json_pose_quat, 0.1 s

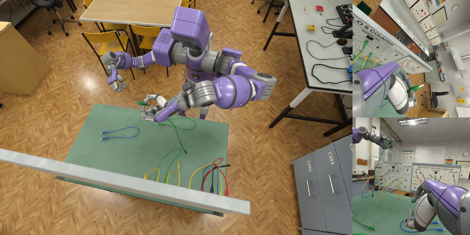R 377 -345 232, 22 62 -75, 88 20 42, 9, tips 18 30 106, 18 65 108, 6 43 74, -10 40 66. L 575 -31 531, -8 -99 -7, -85 3 52, 1, tips 18 -34 107, 19 -55 109, 7 -46 61, -11 -44 54. Base. Camera 823 232 1018, -44 -23 -87, -40 92 -4
{"right": {"position": [0.377, -0.345, 0.232], "rotation": [0.095, -0.532, -0.769, -0.340], "gripper": 0.009, "thumb": [0.018, 0.030, 0.106], "index": [0.018, 0.065, 0.108], "middle": [0.006, 0.043, 0.074], "ring": [-0.010, 0.040, 0.066]}, "left": {"position": [0.575, -0.031, 0.531], "rotation": [0.609, 0.623, -0.383, 0.307], "gripper": 0.001, "thumb": [0.018, -0.034, 0.107], "index": [0.019, -0.055, 0.109], "middle": [0.007, -0.046, 0.061], "ring": [-0.011, -0.044, 0.054]}, "base": [0.000, 0.000, 0.000]}

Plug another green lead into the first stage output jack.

{"right": {"position": [0.378, -0.345, 0.231]}, "left": {"position": [0.575, -0.031, 0.532], "gripper": 0.000, "thumb": [0.019, -0.047, 0.100], "index": [0.021, -0.043, 0.100], "middle": [0.007, -0.046, 0.062], "ring": [-0.011, -0.044, 0.055]}, "base": [0.001, -0.003, -0.017]}
